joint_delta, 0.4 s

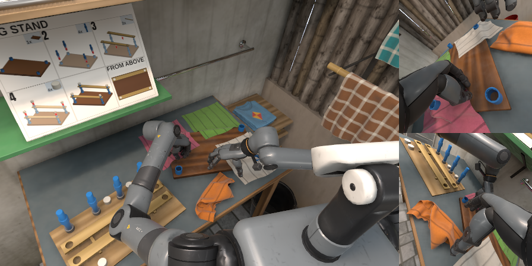R joints 48 54 -60 129 53 -59 25, 469 4 937, 0 1 -100, 53 85 1, 96, tips 17 -13 122, 29 105 124, 6 107 125, -18 107 121. L joints 37 34 -28 83 70 -72 -41, 632 142 851, 1 0 -100, -35 94 0, 10, tips 17 -33 124, 25 -60 124, 6 -60 124, -14 -60 121. Torso joints 655. Base. Camera -78 283 1730, 67 -20 -71, -22 -97 7

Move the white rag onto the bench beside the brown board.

R499544538499536496504500t500500500i500502500m500499500r500500500 L500500500500500500500501t500500500i500501501m500500500r500500500 B500500500
